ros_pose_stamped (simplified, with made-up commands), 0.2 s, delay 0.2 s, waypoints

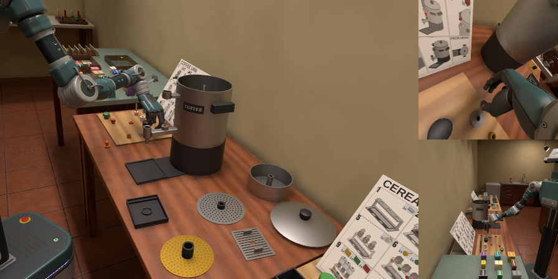R 453 -398 71, 0 0 -100, -10 -99 0, 26, tips 15 26 124, 24 68 126, 6 68 125, -10 40 66, -22 39 60. Base. Camera -557 -1157 656, 80 39 -45, 48 -87 12
pose: {position: {x: 0.4533, y: -0.3982, z: 0.0708}, orientation: {x: -0.999, y: 0.052, z: -0.001, w: 0.001}}
gripper: {position: 0.0264}
thumb: {thumb_x: 0.0148, thumb_y: 0.0263, thumb_z: 0.1240}
index: {index_x: 0.0239, index_y: 0.0676, index_z: 0.1255}
middle: {middle_x: 0.0064, middle_y: 0.0678, middle_z: 0.1249}
ring: {ring_x: -0.0101, ring_y: 0.0404, ring_z: 0.0659}
little: {little_x: -0.0215, little_y: 0.0390, little_z: 0.0596}
base: {forward: 0.0000, left: 0.0000, turn_left: 0.000}

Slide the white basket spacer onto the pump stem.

pose: {position: {x: 0.4630, y: -0.3841, z: 0.0724}, orientation: {x: -0.999, y: 0.047, z: 0.000, w: 0.002}}
gripper: {position: 0.0372}
thumb: {thumb_x: 0.0148, thumb_y: 0.0198, thumb_z: 0.1250}
index: {index_x: 0.0239, index_y: 0.0741, index_z: 0.1255}
middle: {middle_x: 0.0064, middle_y: 0.0738, middle_z: 0.1259}
ring: {ring_x: -0.0101, ring_y: 0.0405, ring_z: 0.0656}
little: {little_x: -0.0211, little_y: 0.0391, little_z: 0.0591}
base: {forward: -0.0005, left: -0.0002, turn_left: 0.000}
